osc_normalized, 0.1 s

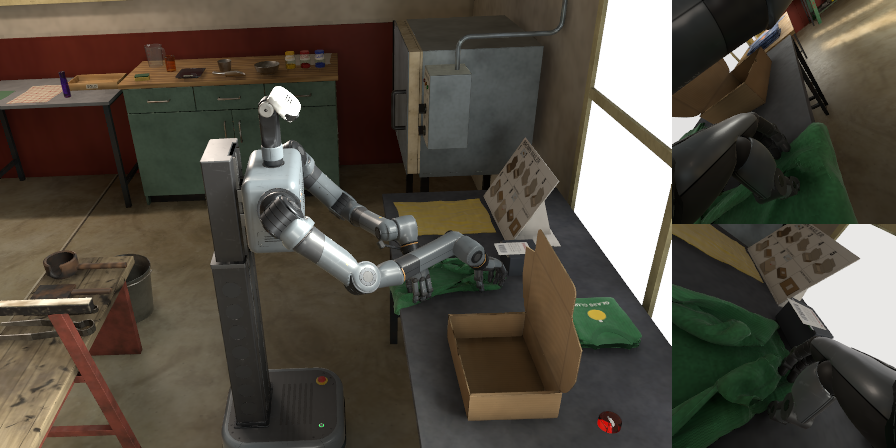R 724 -70 19, 11 2 -99, 75 66 9, 39, tips 17 19 123, 26 75 124, 6 75 125, -15 75 121. L 476 -106 17, 1 0 -100, -33 94 0, 37, tips 16 -20 124, 26 -74 125, 6 -73 124, -15 -73 121. Base. Camera 245 -1768 1210, -1 88 -48, 100 -2 -4

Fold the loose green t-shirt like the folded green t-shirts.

[0.000, -0.003, 0.000, 0.000, 0.000, 0.000, 0.17, 0.000, 0.000, 0.000, 0.000, 0.000, 0.000, 0.000, 0.000, 0.000, 0.000, 0.000, 0.000, -0.001, -0.006, 0.000, 0.000, 0.000, 0.000, 0.26, 0.000, 0.000, 0.000, 0.001, 0.008, 0.003, 0.000, 0.000, 0.000, 0.000, 0.000, 0.000, 0.000, 0.000, 0.000]
